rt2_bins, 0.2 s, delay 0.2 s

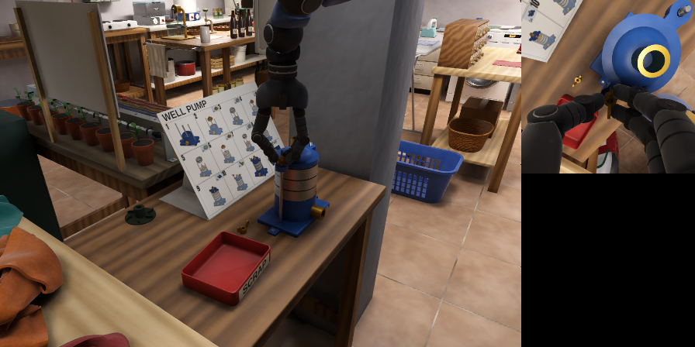R 437 -738 203, 0 0 -100, -96 28 0, 7, tips 0 -16 176, 15 14 178, -15 13 178. Base. Camera 682 -1 554, -23 -86 -46, -97 26 -1

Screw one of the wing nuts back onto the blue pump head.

0 128 127 128 129 129 92 255 128 125 129 128 131 129 128 130 128 128 128 128
